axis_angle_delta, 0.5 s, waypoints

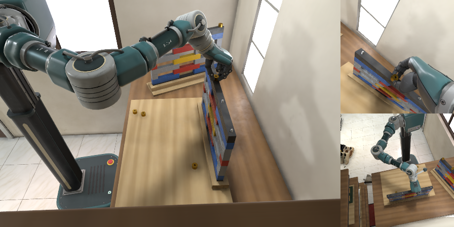R 677 -186 297, 0 0 -100, 100 -2 0, 11, tips 11 35 123, 25 61 125, 6 59 124, -10 43 56, -22 42 51. Base. Camera 417 -797 743, 11 71 -70, 99 -17 -2

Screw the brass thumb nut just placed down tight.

position: -0.1 0.1 0.0; rotation: 0.01 0.00 -1.00 11.0; gripper: 0.0; thumb: 1.4 2.8 -1.3; index: -0.4 -1.7 -0.7; middle: -0.1 -1.2 -0.6; ring: 0.0 0.0 0.0; little: 0.1 -0.1 0.0
base: 0.0 0.0 0.0
